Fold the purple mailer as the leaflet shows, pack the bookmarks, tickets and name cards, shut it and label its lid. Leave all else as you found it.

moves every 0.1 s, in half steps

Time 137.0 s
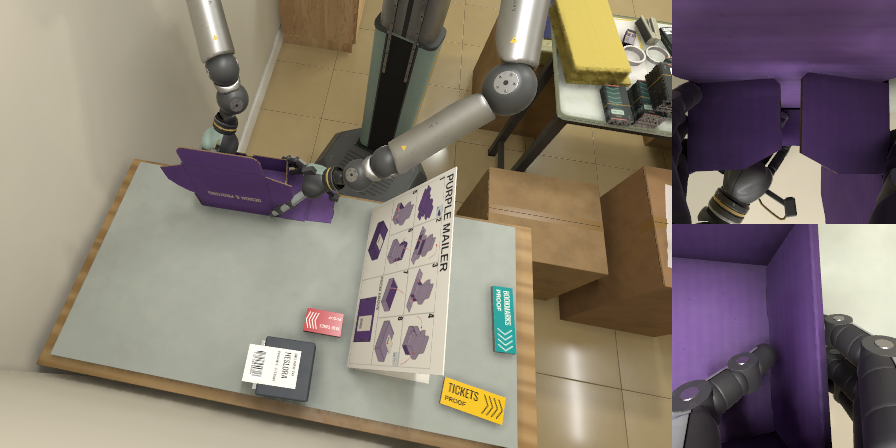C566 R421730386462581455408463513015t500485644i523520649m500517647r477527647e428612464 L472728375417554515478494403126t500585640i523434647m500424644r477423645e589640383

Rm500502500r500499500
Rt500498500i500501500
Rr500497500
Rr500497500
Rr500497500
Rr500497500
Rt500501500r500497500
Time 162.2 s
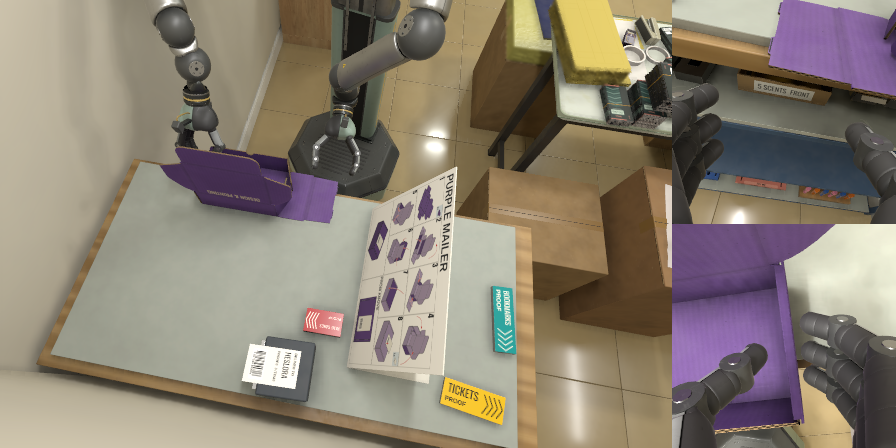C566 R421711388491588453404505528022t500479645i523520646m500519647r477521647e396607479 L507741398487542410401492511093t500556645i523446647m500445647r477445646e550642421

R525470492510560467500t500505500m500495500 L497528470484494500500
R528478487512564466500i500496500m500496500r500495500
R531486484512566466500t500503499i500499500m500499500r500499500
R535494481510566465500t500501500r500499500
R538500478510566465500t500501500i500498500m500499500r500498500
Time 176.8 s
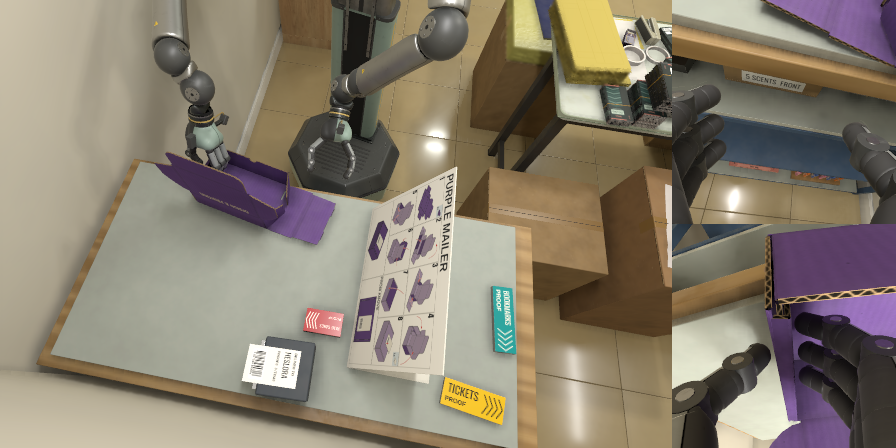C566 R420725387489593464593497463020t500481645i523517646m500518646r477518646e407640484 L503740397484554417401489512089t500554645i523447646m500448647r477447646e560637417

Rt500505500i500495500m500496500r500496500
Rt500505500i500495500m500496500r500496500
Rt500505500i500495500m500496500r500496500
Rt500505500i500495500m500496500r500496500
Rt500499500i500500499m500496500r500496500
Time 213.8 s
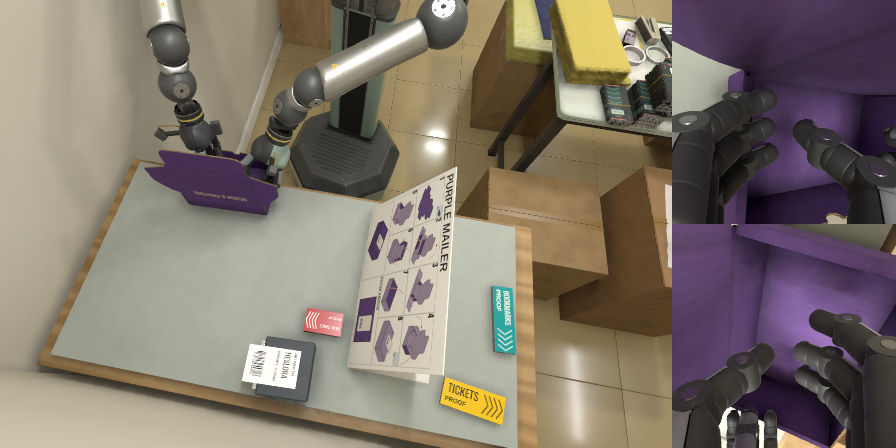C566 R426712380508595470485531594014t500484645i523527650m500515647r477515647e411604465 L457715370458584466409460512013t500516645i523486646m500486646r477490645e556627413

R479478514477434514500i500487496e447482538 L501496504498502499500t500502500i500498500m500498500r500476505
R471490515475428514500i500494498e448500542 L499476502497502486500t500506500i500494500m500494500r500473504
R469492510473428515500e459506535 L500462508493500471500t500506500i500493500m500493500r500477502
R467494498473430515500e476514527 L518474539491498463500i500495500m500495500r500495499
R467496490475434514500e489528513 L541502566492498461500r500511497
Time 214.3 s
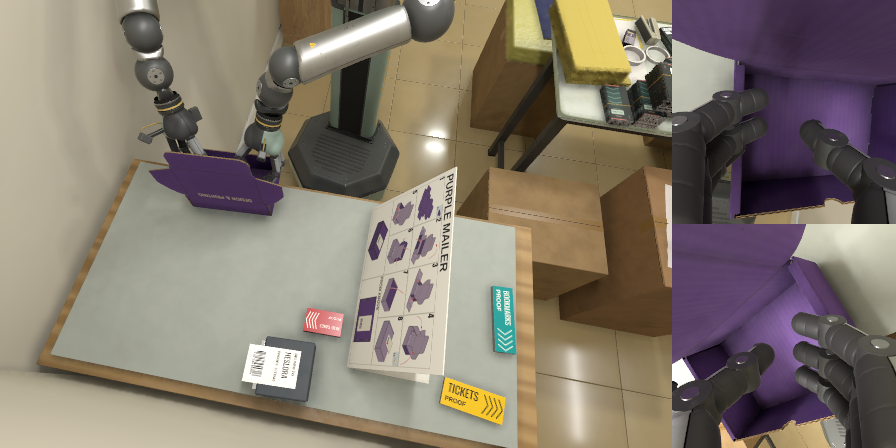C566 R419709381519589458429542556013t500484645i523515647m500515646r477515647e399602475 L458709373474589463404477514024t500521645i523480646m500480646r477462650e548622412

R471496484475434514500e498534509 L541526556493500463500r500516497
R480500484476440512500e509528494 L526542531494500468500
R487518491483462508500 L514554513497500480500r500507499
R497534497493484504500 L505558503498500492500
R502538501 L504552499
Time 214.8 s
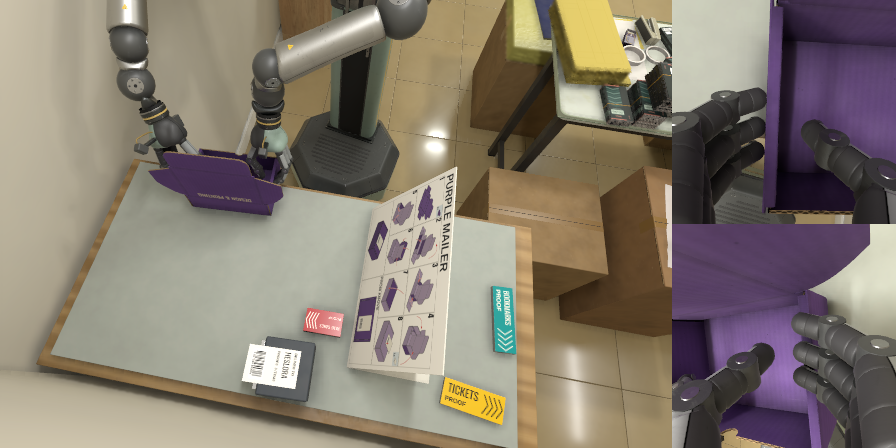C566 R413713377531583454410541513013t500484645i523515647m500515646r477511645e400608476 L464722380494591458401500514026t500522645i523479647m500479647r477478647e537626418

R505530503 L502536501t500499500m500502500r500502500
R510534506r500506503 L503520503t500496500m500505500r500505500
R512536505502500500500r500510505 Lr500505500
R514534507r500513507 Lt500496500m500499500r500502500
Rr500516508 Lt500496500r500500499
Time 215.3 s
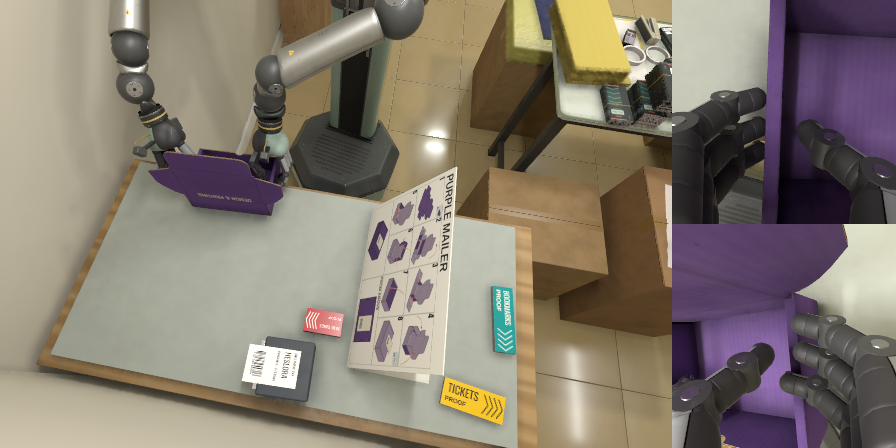C566 R411715377530584454409540513013t500484645i523515647m500515646r477502640e401611474 L464726381494591458401500514021t500518645i523479647m500480647r477481647e536628419

Rr500521510 Lt500496500
Rr500524511 Lt500496500
Rr500526511 Lt500496500
Rr500529512 Lt500496500r500500501
Rr500530511 Lt500496500r500500501
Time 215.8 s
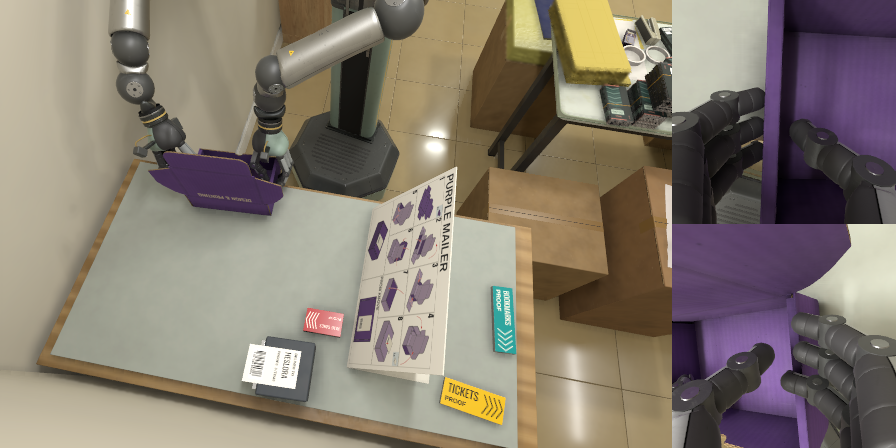C566 R412715377530584455409540513013t500484645i523515647m500515646r477504641e402611474 L464726381494591458401500514017t500513645i523479647m500479647r477479647e536628419

Rr500533511 Lt500496500r500500501
Rr500535511 L501500498t500496500r500500499
Rr500537511 Lt500496500r500500499
Rr500538510 Lt500496500
Rr500539510 Lt500499500i500501500m500501500r500502500
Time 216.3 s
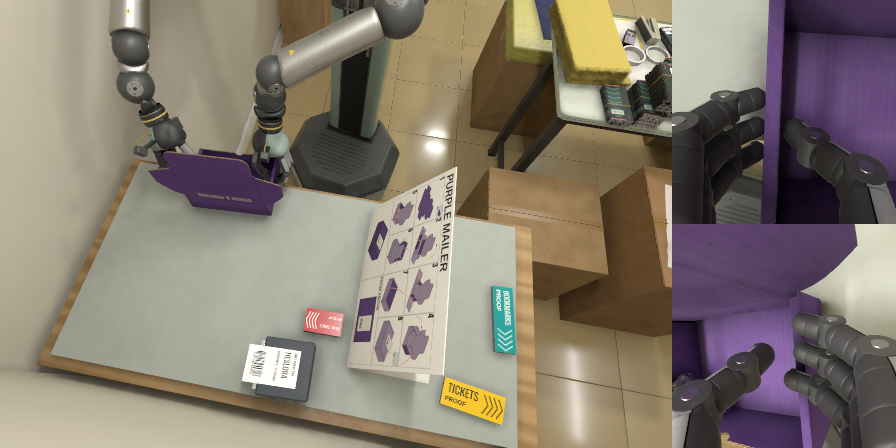C566 R412714377530584455409540513013t500484645i523515647m500515646r477506643e402611474 L464726381494591458401500514012t500508645i523479647m500479647r477479646e536628419

Rr500539509 Lt500496498i500504499m500504499r500505499
Rr500540509 Lt500491495i500507498m500508498r500508498
Rr500541509 Lt500488494i500508498m500509498r500509498
Rr500542508 Lr500508498
Rr500543508 Li500507498
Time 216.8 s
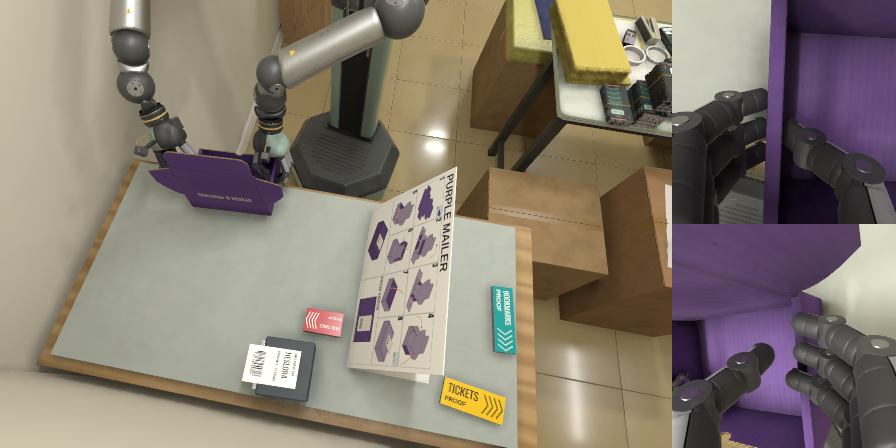C566 R413714377530584455409540513013t500484645i523515647m500515646r477507643e402611474 L464726381494591458401500514005t500505643i523481646m500482646r477483646e536628419

Rr500543508 Lt500490495m500507498
R513530503r500544507
R520518497500498500500
R523502494498496500500r500543507
R515482494
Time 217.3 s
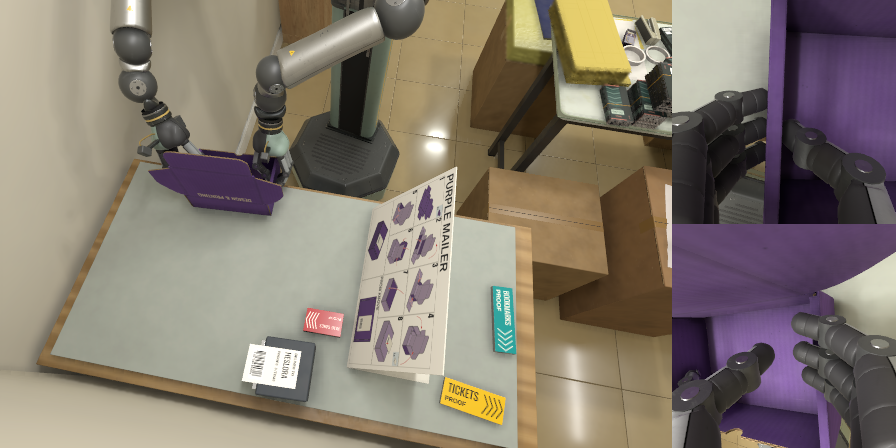C566 R416712376531585457409539512013t500484645i523515647m500515646r477524649e402609473 L464726381494591458401500514005t500505643i523482646m500482646r477483646e536628420

R499468506497500505500r500531504 L504500491500502500500
R485458532498500519500r500522501 L517500469500510500500
R485458549500500525500r500505500e466444529 L529500452500518500500
R498470533499500515500r500476498e481472515 L534498444498520500500
Rr500470497e498498500 L533500442498520500500
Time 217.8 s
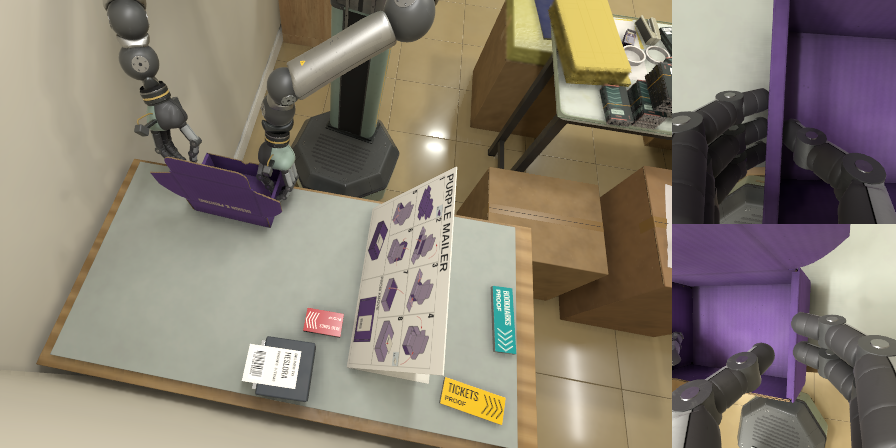C566 R413704383520588457405527511013t500484645i523515647m500515646r477535651e395597479 L468726370489591459404501527005t500505643i523482646m500483646r477483646e541626416

Rr500474495 L531500441500520502500
Rr500485496 L528500439500520500500
L525500442500520500500
L527500444498520500500
L527500442499520502500
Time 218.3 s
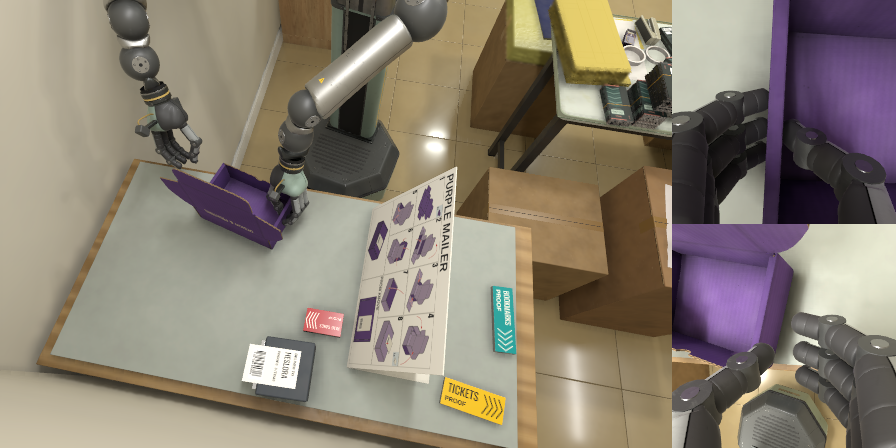C566 R413704382520588457405528511013t500484645i523515647m500515646r477515647e395598479 L475726353482591462411501545005t500505643i523482646m500483646r477483646e545623414

L523498451500516502500
L514500474500510500500
Lt500494497i500503499m500504499r500504499
L501498504t500499500i500501500m500501500r500501500
Lt500501500i500499500m500499500r500499500
hold
Lt500501500i500499500m500499500r500499500
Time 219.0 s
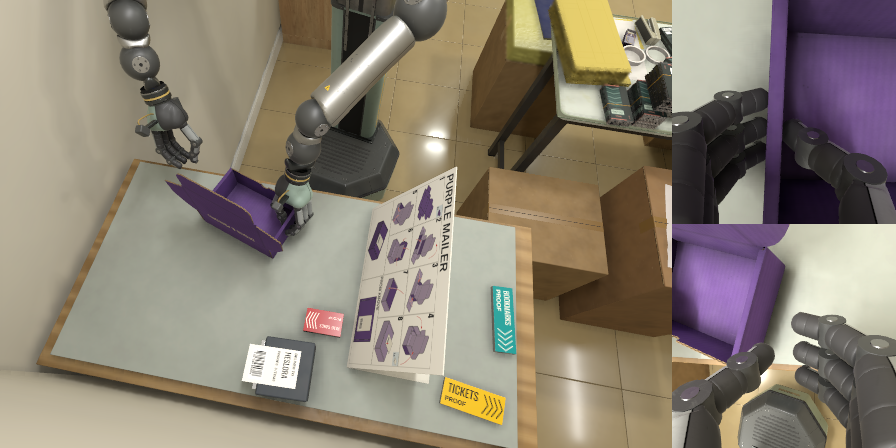C566 R413704382520588457405528511013t500484645i523515647m500515646r477515647e395597479 L477726348479591464413501550008t500507644i523481646m500481647r477482647e545623414

Lt500501500i500499500m500499500r500499500
Lt500504500i500496500m500496500r500496500
Lt500514500i500491500m500491500r500491500
Lt500516501i500493500m500493500r500493500
Lt500513501m500496500r500496500
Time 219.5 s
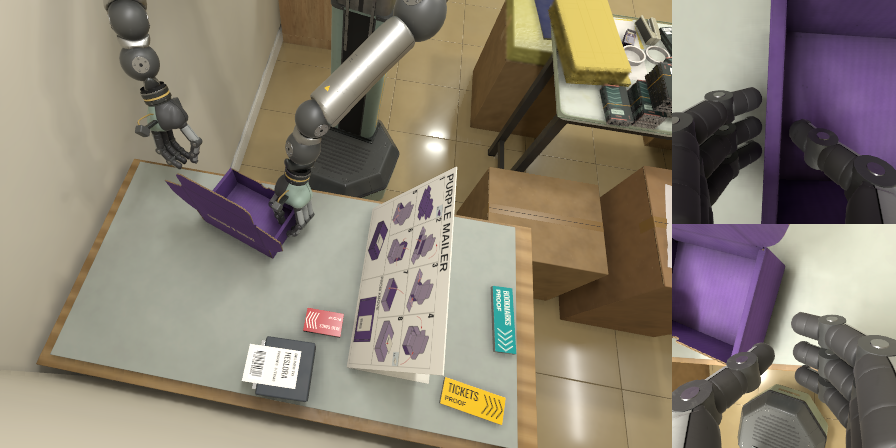C566 R413704382520588457405528511013t500484645i523515647m500515646r477515647e395597479 L476726348479591464413500550024t500516644i523474646m500474647r477475647e545623414

Li500499500m500501500r500501500
Li500501500
Li500503500m500503500r500503500
Lm500503500r500503500
Li500503500
Li500503500m500502500
hold
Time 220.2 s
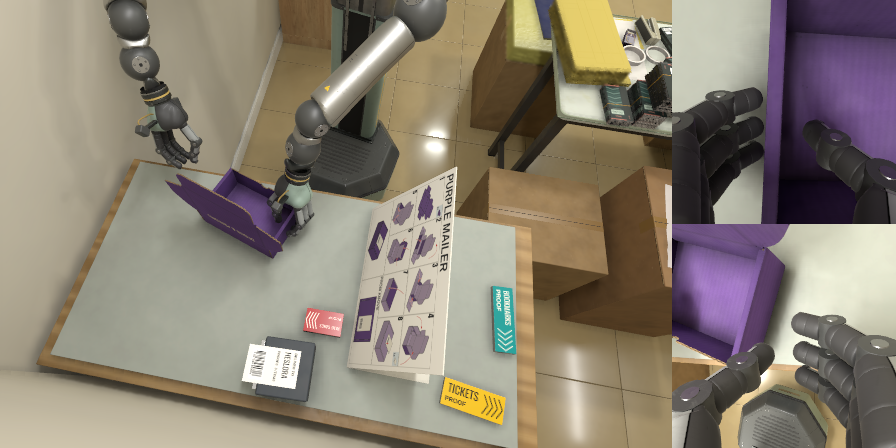C566 R413704382520588457405528511013t500484645i523515647m500515646r477515647e395597479 L476726348479591464413500550029t500523645i523476646m500477647r477478647e545623414

hold
hold
L505498505
R504498501 L508496506
hold
hold
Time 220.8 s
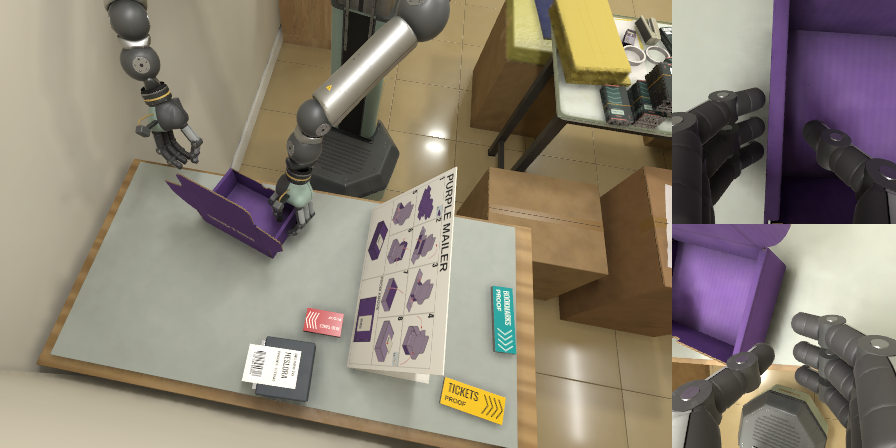C566 R413704382520588457405528511013t500484645i523515647m500515646r477515647e395598479 L477726348479591464413500550028t500523645i523478646m500478647r477478647e546622413

hold
L505494503
L508472498500498500500
L513446495500496500500
L513428503
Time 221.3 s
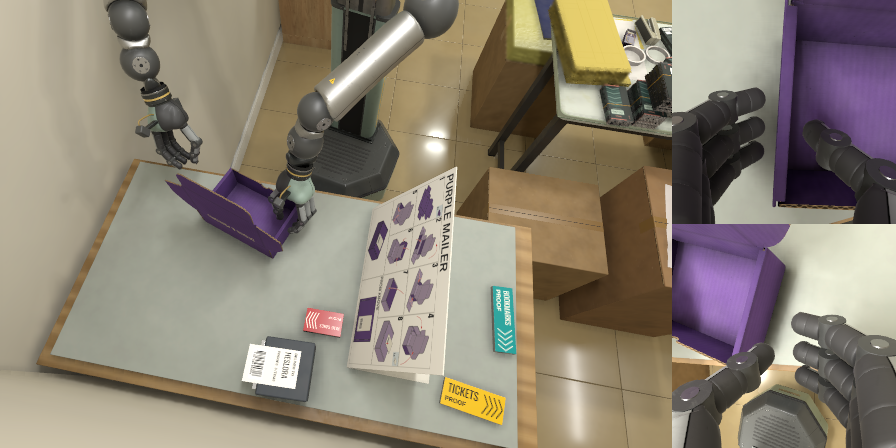C566 R413704382520588457405528511013t500484645i523515647m500515646r477515647e395598479 L478718348480591463413501549028t500523645i523478646m500478647r477478647e549619411

L514420513500496502500
R503498503 L524428523501480506500
L543444531502464510500t500502500i500498500m500498500r500498500
L565452538504458509500t500506500i500495500m500494500r500495500
L587454543504456509500t500509500i500491500m500491500r500491500
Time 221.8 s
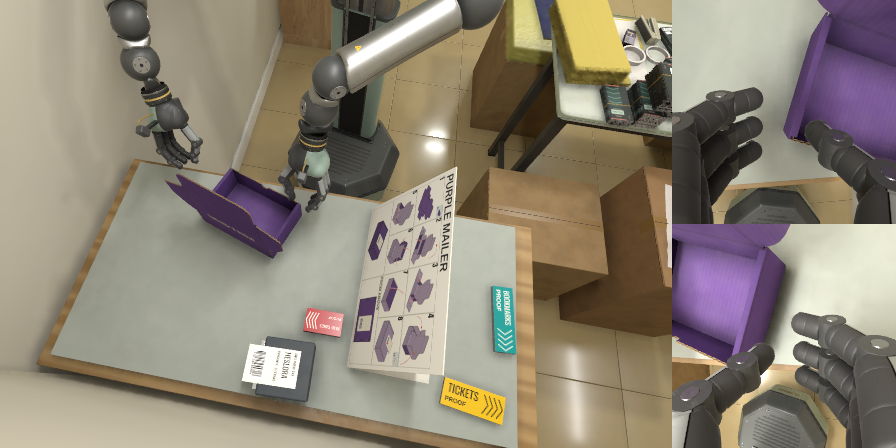C566 R413704382520588457405528511013t500484645i523515647m500515646r477515647e395598479 L487703354483590460404495528031t500525645i523476646m500476647r477476647e566610407

L609458549505456511500t500511500i500489500m500489500r500489500
L625462556505456511500t500512500i500488500m500489500r500488500
L638466559505456511500t500513500i500488500m500488500r500488500
L646468559504458509500i500491500m500491500r500491500
L653472559504458509500t500507500m500494500r500494500
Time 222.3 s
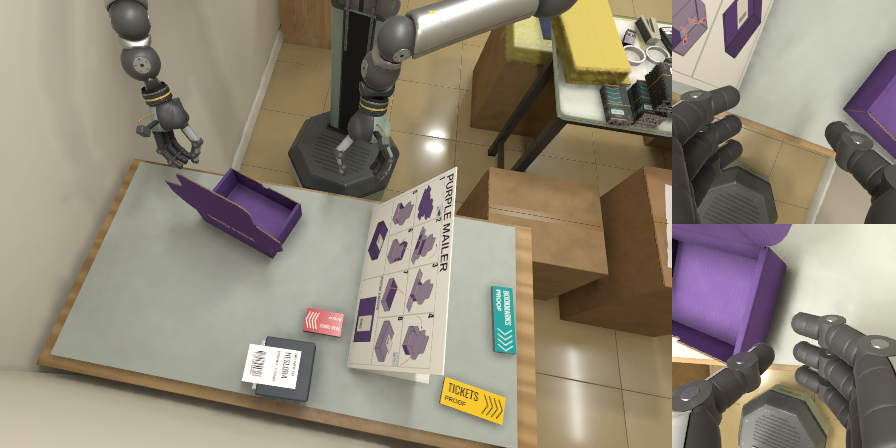C566 R414704382520588457405528511013t500484645i523515647m500515646r477515647e395598479 L526691369492590457403483483064t500541645i523459646m500460647r477460647e599607411

L655474559507456511500
L652478557507456511500
L646482550504456509500
L639488544504456509500
L622490536504456509500
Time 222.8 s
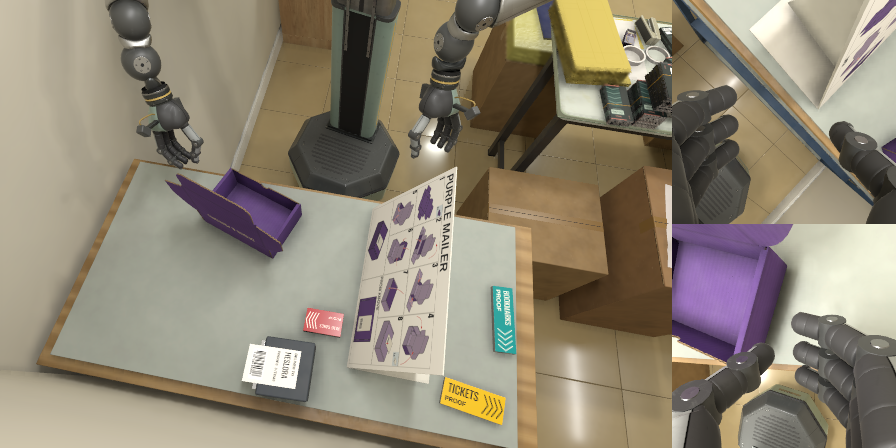C566 R414704382520588457405528511013t500484645i523515647m500515646r477515647e396598479 L566686382500591459421475445068t500544645i523458646m500458647r477458647e631602431

L607494523504456509500
L590496505502458510500
L584498473500456510500
L584500440500456508500
L584502407498456509500
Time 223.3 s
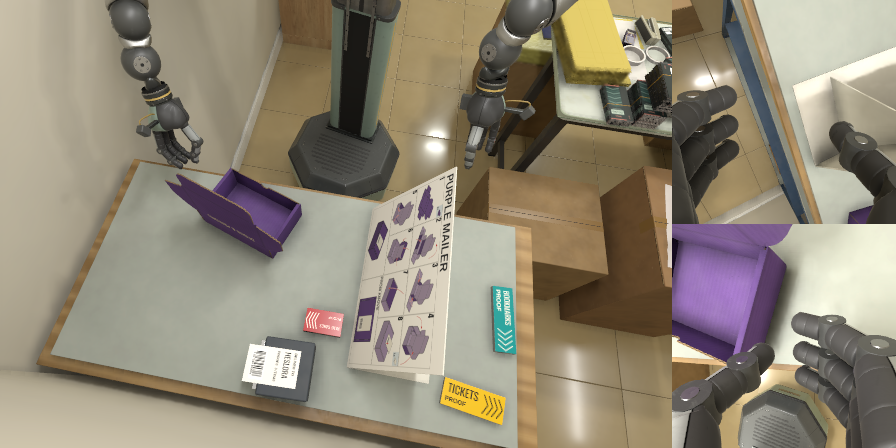C566 R414704382520588457405528511013t500484645i523515647m500515646r477515647e396598478 L589686377507592461449470420068t500544645i523458646m500458647r477458647e643600445

L581504385498456509500
L577506370498456509500e460508446
L569506372498460507500e452506438
L542502420497476503500
L512498474
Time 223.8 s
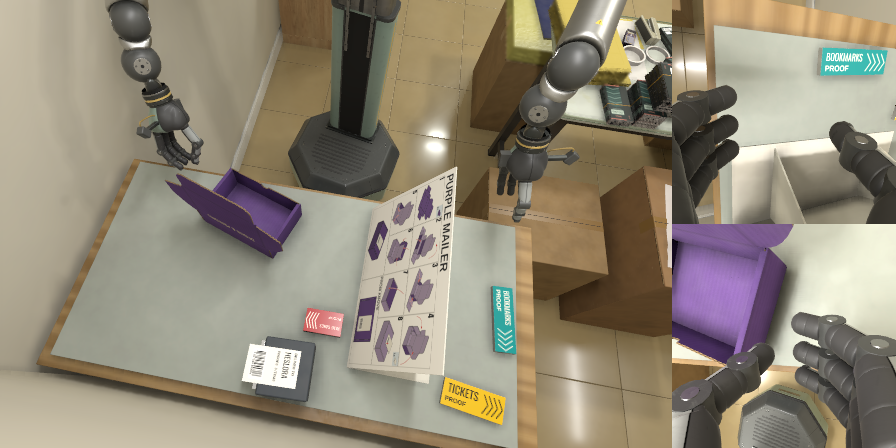C566 R414704382520588457405527512013t500484645i523515647m500515646r477515647e396598478 L608688346514592464483467407068t500544645i523458646m500458647r477458647e635601434

hold
hold
hold
L499498502500500500500
R502498501t500497500i500503500m500504500r500503500 L501504485500512492500
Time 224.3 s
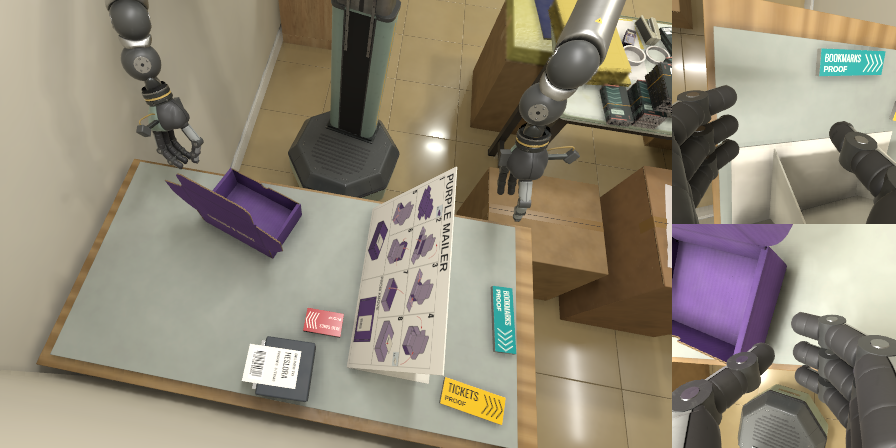C566 R414704382520588457405528511013t500484645i523515647m500515646r477515647e396598478 L608688346515592463481466408068t500544645i523458646m500458647r477458647e634601434

R509494502500498500500t500493500i500507500m500507500r500507500 L504514458502536475500
R513490503t500490500i500510500m500510500r500510500 L506520441504552464500
R515488502502496500500 L505520437503556462500
R516488504 L507520436503556462500
R516488504500496500500 L507520436503558460500
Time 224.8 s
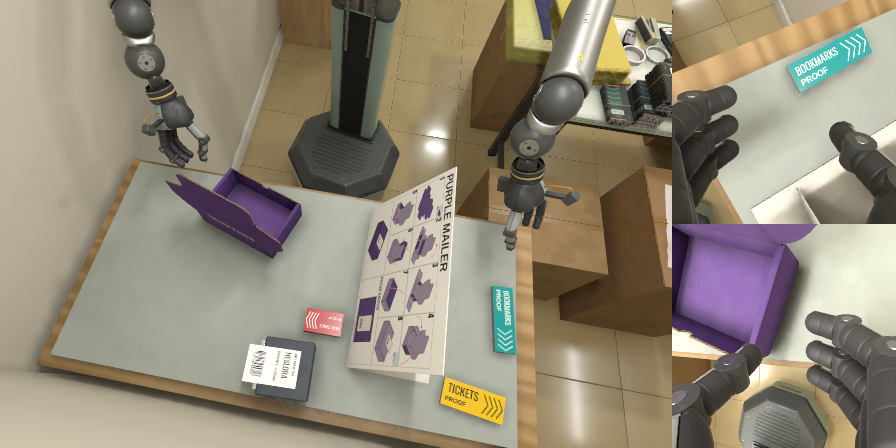C566 R417702382521588458404527510032t500475645i523524647m500524646r477524647e396596478 L610694331523588458436481425068t500544645i523458646m500458647r477458647e624604425

R516488504 L507520438501558461500
R516488504500498500500 L507520438501558461500
R516488506502496500500 L509520438503558462500
R514488505 L507520438503558462500
R513488503500498500500 L509522436503558460500
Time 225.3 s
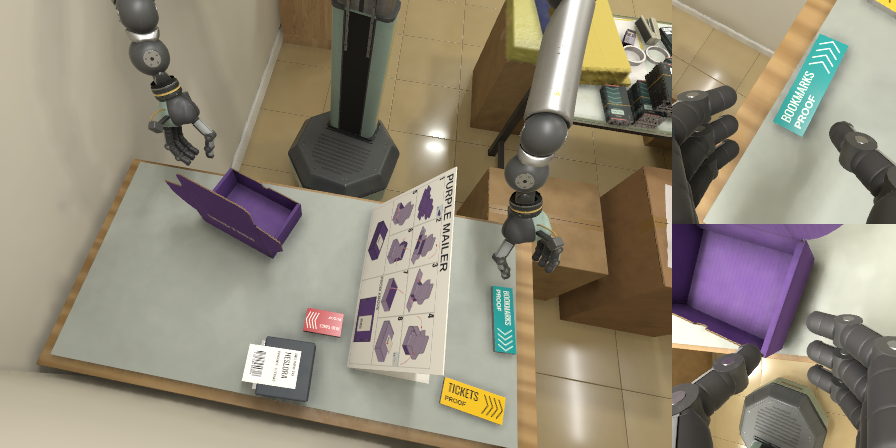C566 R422699383522589459404527507034t500474645i523525647m500525646r477525647e397594477 L612700310527579445404516476068t500544645i523458646m500458647r477458647e611608417

R515490502500496500500 L509522438501556463500
R511492503 L505514453501544471500
R505494505 L502504481501522485500
hold
hold
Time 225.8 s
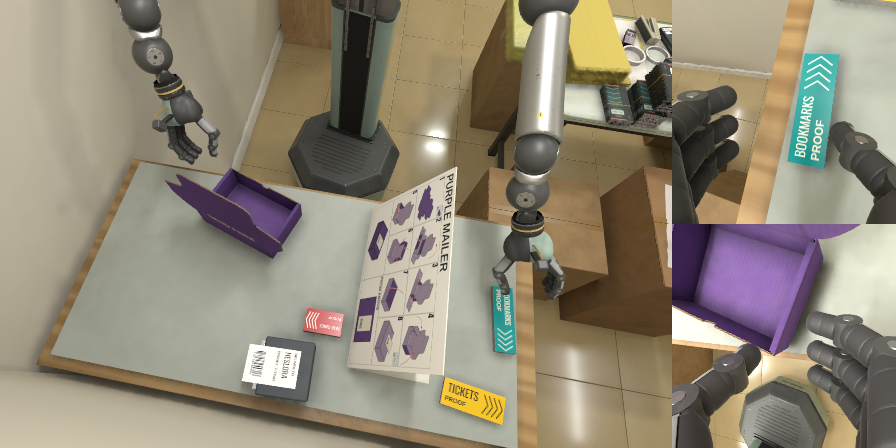C566 R424698383523589460404527505034t500474645i523525647m500525646r477525647e397593477 L613703301525575439406533501068t500544645i523458646m500458647r477458647e601613413

hold
hold
hold
R494500501 L495496505
R495500503
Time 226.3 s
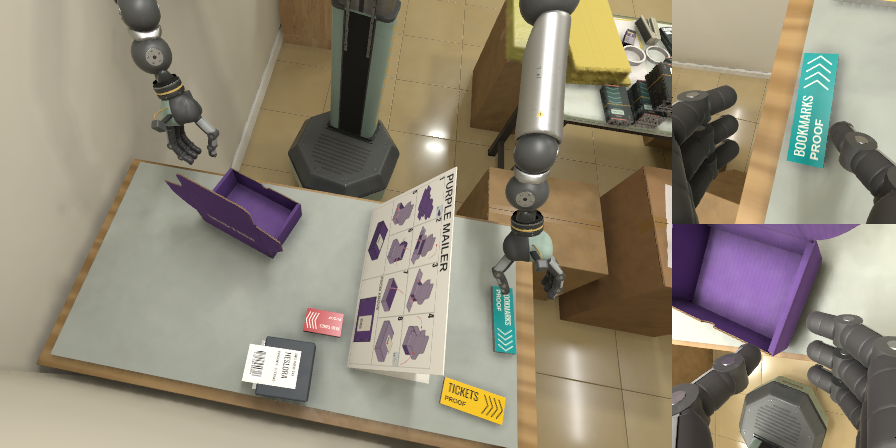C566 R424698382523589460404527505034t500474645i523525647m500525646r477525647e397593477 L613703301525575439405533501068t500544645i523458646m500458647r477458647e601612413

hold
hold
L497496505
hold
L499496506
L502496508 B500501499
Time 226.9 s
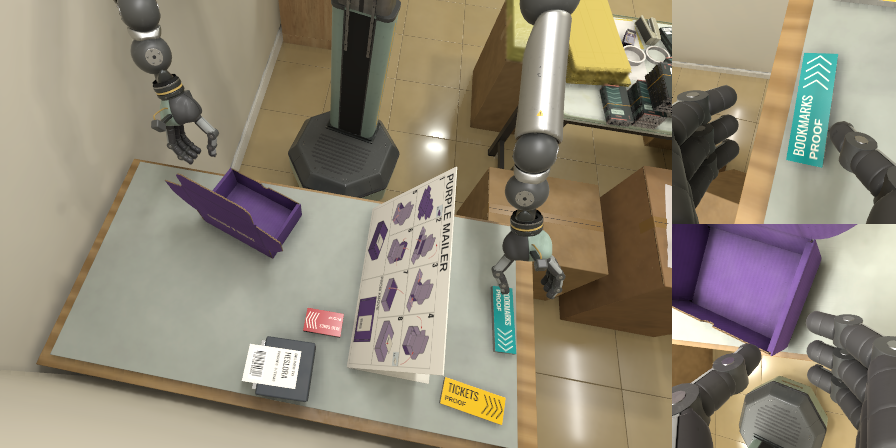C566 R424698383523589460404527505034t500474645i523525647m500525646r477525647e397593477 L613703302525575439405533501068t500544645i523458646m500458647r477458647e601612413

L502496510 B500502498
L505496511 B501502497
L507496513498498500500 B501503496
L507496513 B501504495
L508496515500498500500 B500505494
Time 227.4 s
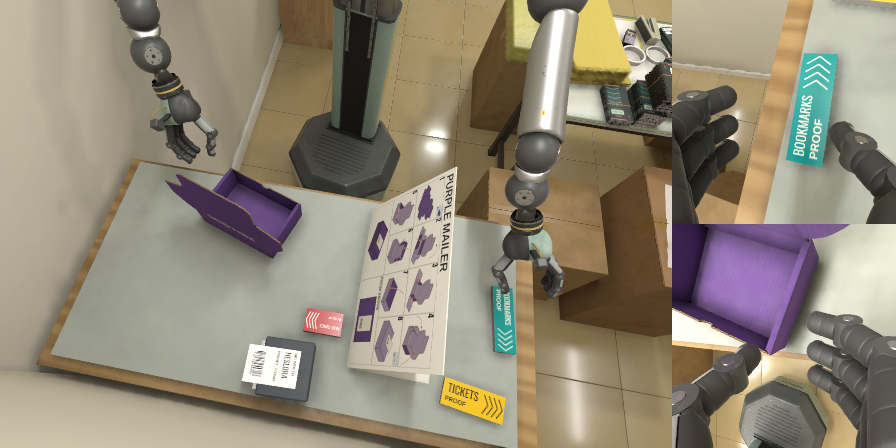C566 R423698383523589460404527506034t500474645i523525647m500525646r477525647e397593478 L613703302525575439405532501068t500544645i523458646m500458647r477458647e605611412

L513496518500496500500 B501505494
L514496521500496500500 B501505493
L514496523 B501506492
L514496523500496500500 B501507490
L516496525 B502508490
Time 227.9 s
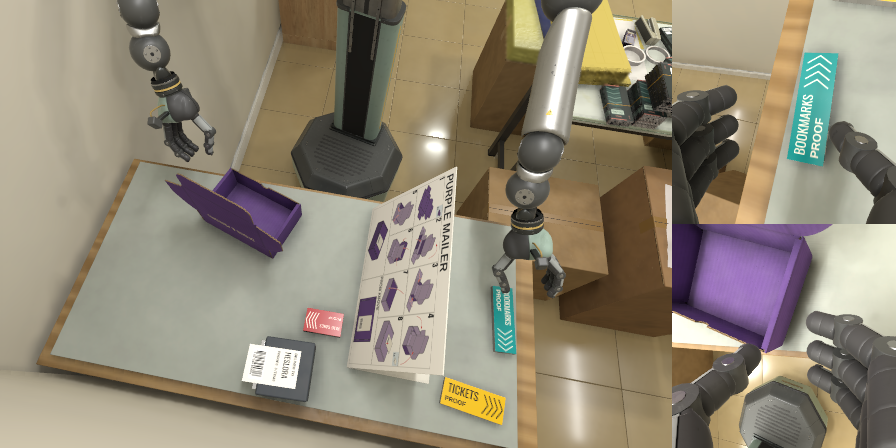C566 R421698384521589459404527509034t500474645i523525647m500525646r477525647e399593480 L613703302525575439405532501068t500544645i523458646m500458647r477458647e610609411

L519498526500496500500 B502508489
L521498528500494500500 B502509489
L519496528500494500500 B502510488
L522496532500496500500e518492508 B502510487
L525496533500496500500e518490508 B502510486
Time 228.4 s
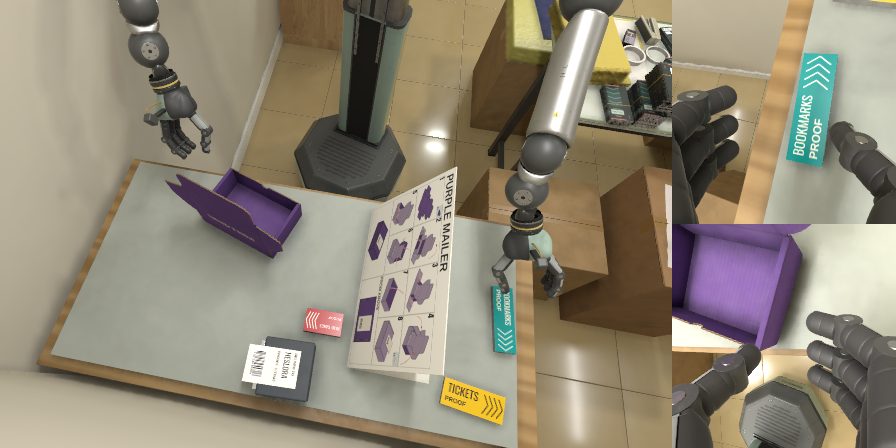C566 R419698386519589458405527514034t500474645i523525647m500525646r477525647e401593483 L613703302525575439405532501068t500544645i523458646m500458647r477458647e616607407

L525496533500494500500 B502511485
L525496535500494500500 B502512485
L526498537500494500500 B502512484
L530498538500492500500 B502512483
L530496540500492500500 B503513483
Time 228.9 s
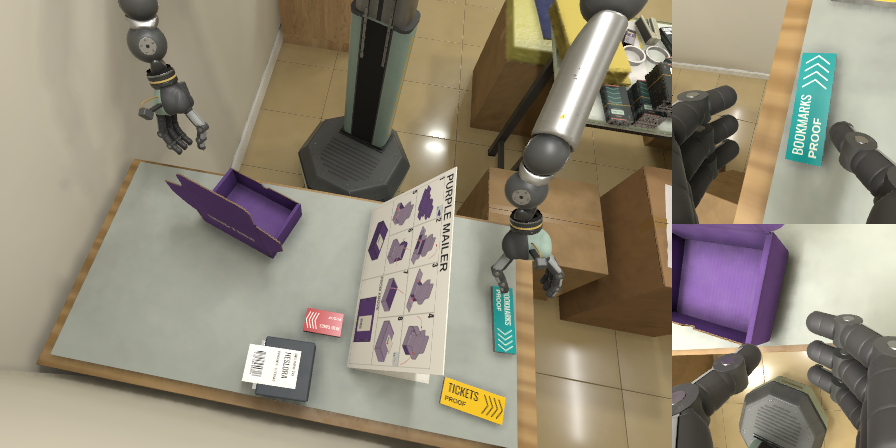C566 R416698389517589457406527519034t500474645i523525647m500525646r477525647e403593487 L613703302525575439405532501068t500544645i523458646m500458647r477458647e623604403

L530494540500494500500 B503514483
L530496540500494500500 B503514482
L531498542500492500500 B503514481
L534496545500492500500 B503515480
L534496545500492500500 B503515480
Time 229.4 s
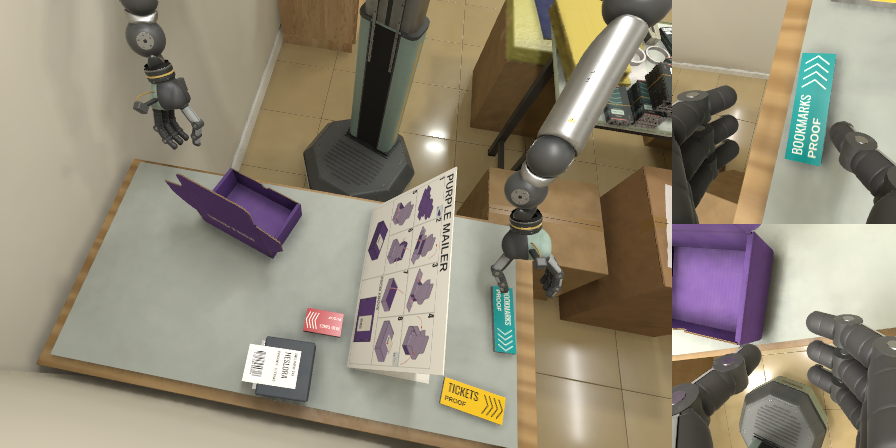C566 R413698392514589456407527526034t500474645i523525647m500525646r477525647e407593490 L612703302525575439405532501068t500544645i523458646m500458647r477458647e630603397

L536498545500492500500 B503515480
L536498547500492500500 B503516480
L536498547500492500500 B503516479
L537498549500490500500 B503516478
L537498549500490498500 B503516478
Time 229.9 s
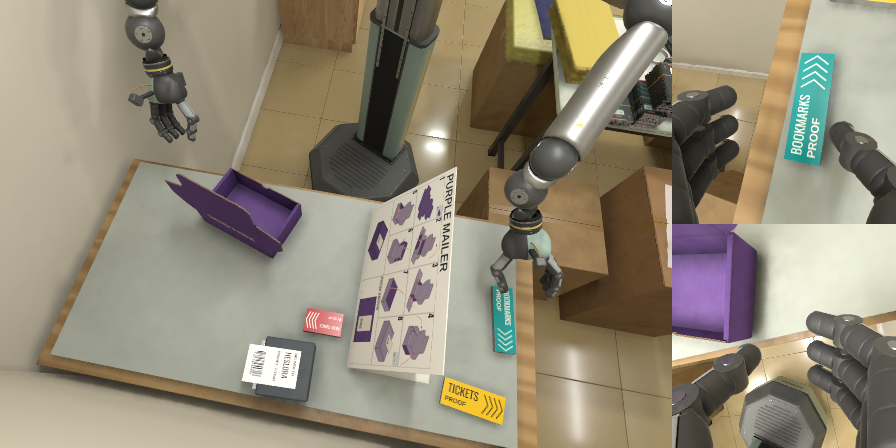C566 R410698396511589455409527533034t500474645i523525647m500525646r477525647e412593495 L612703302525575439405532501068t500544645i523458646m500458647r477458647e637601391

L537496549500492498500 B503517478
L539498548500492500500 B503517478
L539498550500490500500 B504517478
L539498550500490500500 B504517478
L539498550500492500500 B503517478
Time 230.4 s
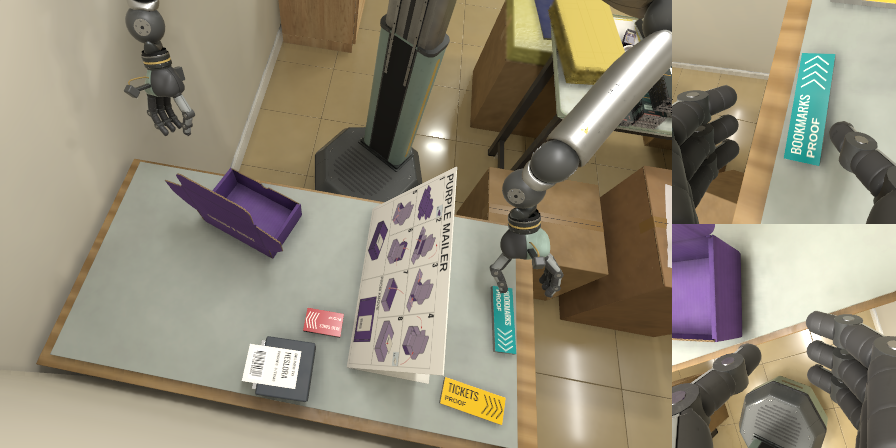C566 R407698401507589454413527540034t500474645i523525647m500525646r477525647e417593499 L612703302526575439406533501068t500544645i523458646m500458647r477458647e642600384

L539498550500492500500 B503517478
L540496552500490500500 B504517477
L540496552500490500500e528500530 B504517477
L539498548500492500500 B503517478
L539498548500492500500 B503517478
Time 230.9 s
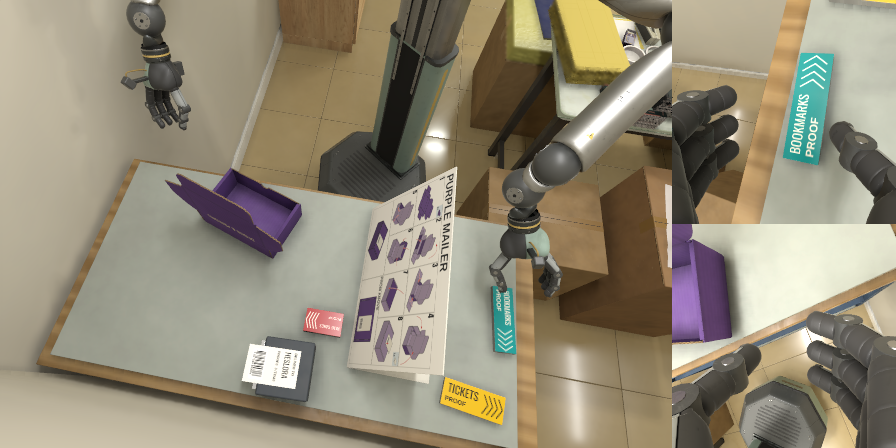C566 R404698406503589454416527548034t500474645i523525647m500525646r477525647e422593503 L612703302525575439406533501068t500544645i523458646m500458647r477458647e647599378

L539498550500492500500 B503517478
L539498550500490500500 B503516478
L539498548500490500500e526500529 B504516478
L536498547500492500500 B504516478
L534498545500492500500 B503516479
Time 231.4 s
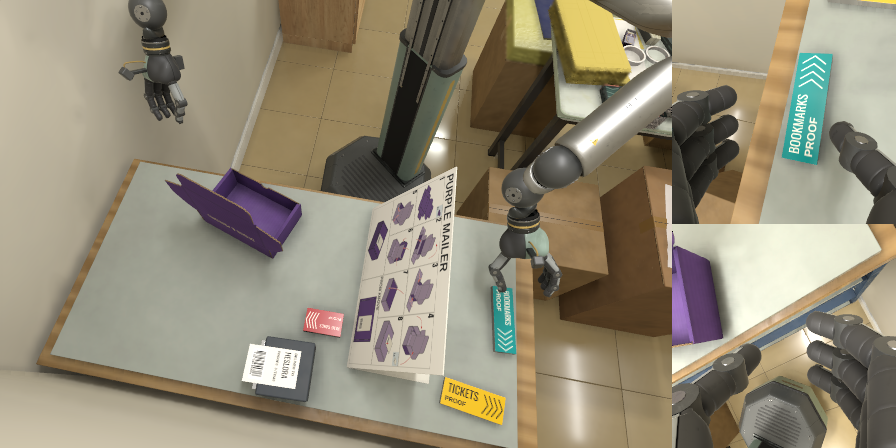C566 R401698412498589454421527555034t500474645i523525647m500525646r477525647e428593506 L611703302525575439405533501068t500544645i523458646m500458647r477458647e649598371

L538498546500492500500 B503516479
L540498546500492500500 B503516479
L538498546500492500500e522496530 B503516480
L534498545500492500500e521498528 B503515480
L533498543500492500500e517492520 B503515481
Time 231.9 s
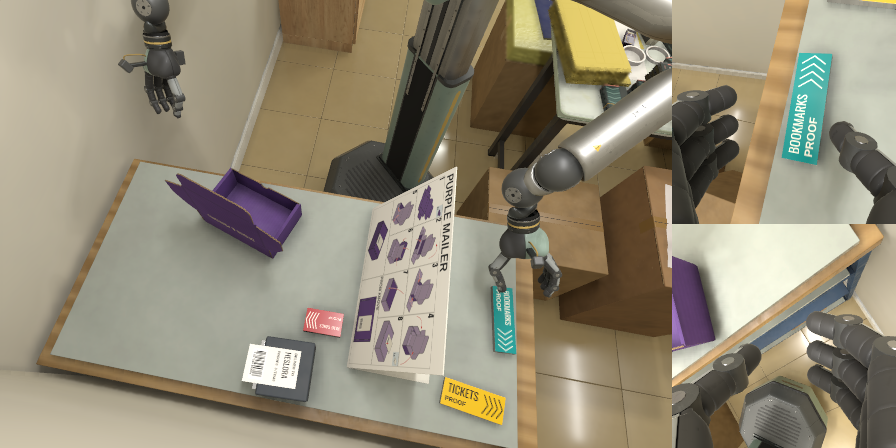C566 R400698416495589454426527561034t500474645i523525647m500525646r477525647e434593508 L611703302525575439405532501068t500544645i523458646m500458647r477458647e651596364

L533498543500492500500e518492522 B503514481
L532498539500492500500e518496524 B503514482
L532498539500492500500 B503514482
L532498539500494500500 B502513483
L532500537500494500500 B502512483
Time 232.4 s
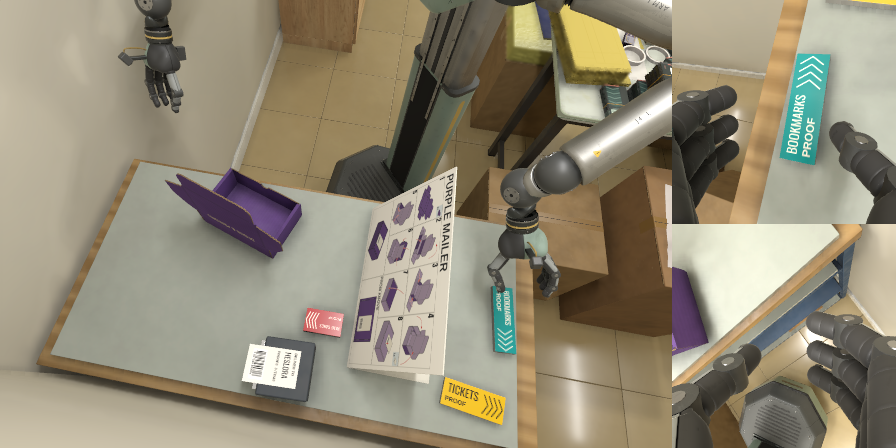C566 R398698420492589454430527566034t500474645i523525647m500525646r477525647e439593510 L610703302525575439405533501068t500544645i523458646m500458647r477458647e651593358

L529500536500494500500e513492518 B502512484
L528498536500494500500e513492518 B503512484
L527498533500494500500e512492514 B502511486
L526498531500494500500e510490514 B502511486
L524498529500494500500e508492515 B502510487
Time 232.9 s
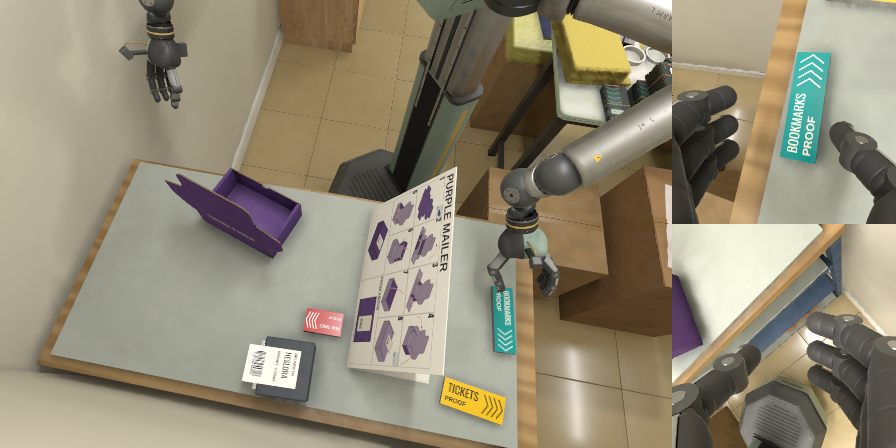C566 R398698424489589455434527570034t500474645i523525647m500525646r477525647e443593511 L611703302525575439406533501068t500544645i523458646m500458647r477458647e649589352

L524498529e510492514 B502510487
L524500529500496500500e507490511 B502509488
L521498526500496500500e506492507 B502508489
L518498522500496500500 B501508490
L518498522500496500500 B501507491
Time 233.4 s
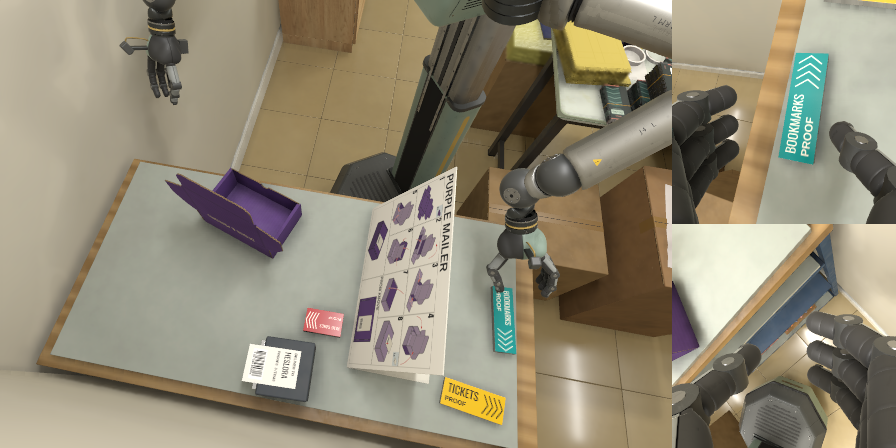C566 R397698428487589456437527573034t500474645i523525647m500525646r477525647e446593512 L610703302525575439406533502068t500544645i523458646m500458647r477458647e647586346

L517498520498496500500 B501506492
L515498519 B501506492
L513498518500498500500 B501506493
L512500516 B501504494
L511500512500498500500 B501503495
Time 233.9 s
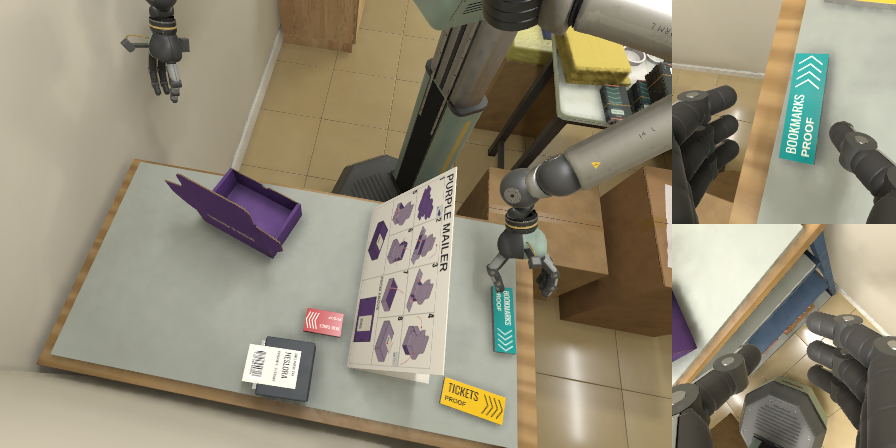C566 R397698429486589456439527575034t500474645i523525647m500525646r477525647e449593512 L610703302525575439406533502068t500544645i523458646m500458647r477458647e644583342

L509498512500498500500e506502507 B501503496
L507498511 B500503497
L506498507
B500501499
L503498503
